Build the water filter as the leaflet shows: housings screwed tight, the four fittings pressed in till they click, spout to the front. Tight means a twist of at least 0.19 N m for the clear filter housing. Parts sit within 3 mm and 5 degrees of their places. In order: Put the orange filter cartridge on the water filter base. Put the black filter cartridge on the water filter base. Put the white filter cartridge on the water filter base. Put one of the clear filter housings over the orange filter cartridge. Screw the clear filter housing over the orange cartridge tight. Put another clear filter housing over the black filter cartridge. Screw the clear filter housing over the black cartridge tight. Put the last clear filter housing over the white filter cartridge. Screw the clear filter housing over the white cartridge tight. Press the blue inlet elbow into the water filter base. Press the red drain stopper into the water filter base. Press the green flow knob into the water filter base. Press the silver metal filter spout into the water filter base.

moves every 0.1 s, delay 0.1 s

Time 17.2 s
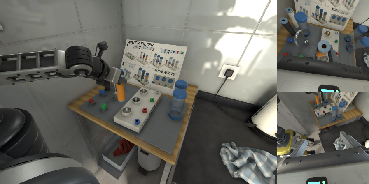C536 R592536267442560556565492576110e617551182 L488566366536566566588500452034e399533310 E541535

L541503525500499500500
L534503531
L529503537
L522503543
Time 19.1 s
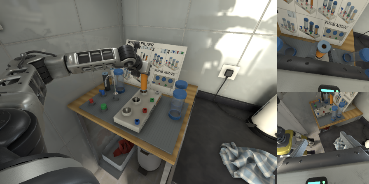C536 R592536267442559556565493576110e616551182 L510573396536565567588500453034e423540332 E541535

L500512501
L500512501
L500511501
L500507500
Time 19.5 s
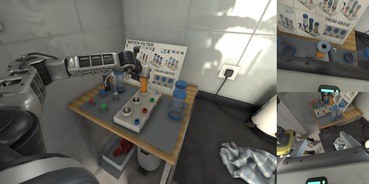C536 R592536267442559556565493576110e617551182 L510579396536565567588500453034e423541332 E541535

hold
hold
L500500500
hold
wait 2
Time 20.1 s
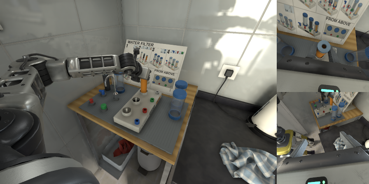C536 R592536267442559556565493576110e617551182 L510579396536565568588500453034e423541332 E541535

L500500500500500500522
hold
hold
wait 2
L497492495
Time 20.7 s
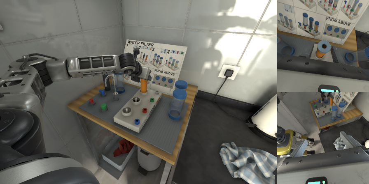C536 R592536267442559556565493576110e617551182 L510579396536565568588500453056e423541332 E541535

L494482488
L490470482
L487461477
L485462479
